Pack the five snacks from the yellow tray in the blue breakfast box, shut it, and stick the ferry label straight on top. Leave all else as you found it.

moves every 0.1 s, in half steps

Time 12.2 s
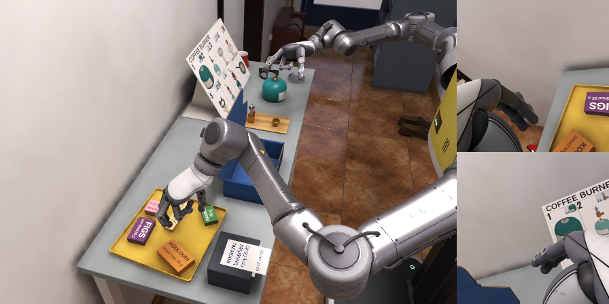C540 R547654540461550422411500545104t509490633i526612635m506613635r489543571e677633587 L470677401501600500586499551071t512492634i526406636m507405635r489457571e546637341

L453588495499470503500
L455582496501470502500
L460574496501474502500
L469560496499478503500
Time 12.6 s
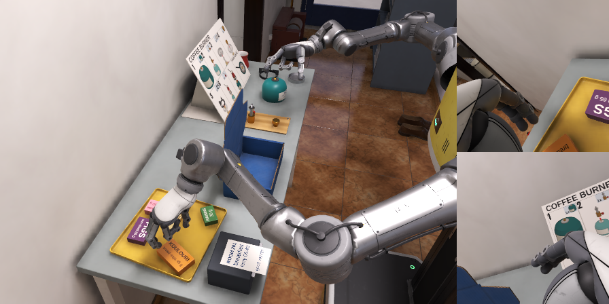C540 R547654540461550422411500545104t509490633i526612635m506613635r489543571e677633587 L460694400502600500574499567071t512492634i526406636m507405635r489457571e544645353

L479540495499486503500
L492516497
L499502498
hold
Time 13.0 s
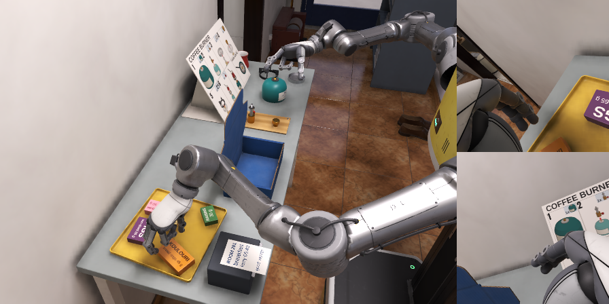C540 R547653540461550422411500545104t509490633i526612635m506613635r489543571e677633587 L458698400501600500571500570071t512492634i526406636m507405635r489457571e544647358

hold
L502522499e501504506
L502544499
L504552498501498502500
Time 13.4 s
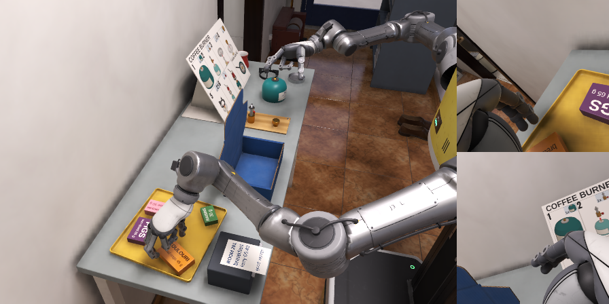C540 R547654540461550422411500545104t509490633i526612635m506613635r489543571e677633587 L458704400501600500571500570071t512492634i526406636m507405635r489457571e544649358

L502546499t500499500m500502500
L502538499t501496500i500503500m500505500
L504532498m500505500
L504518498i500503500
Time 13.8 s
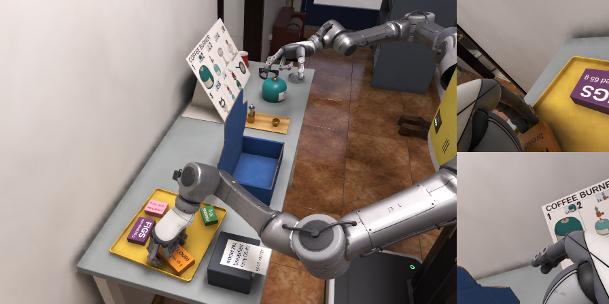C540 R547654540461550422411500545104t509490633i526612635m506613635r489543571e677633587 L459713400500600500571500571064t512489634i526408636m507410635r489457571e546653360

Li500499500
L501498497t500494500i500502500m500503500r500500499
Lt500498500m500502500r500500501
Lt501496500i500503500m500505500
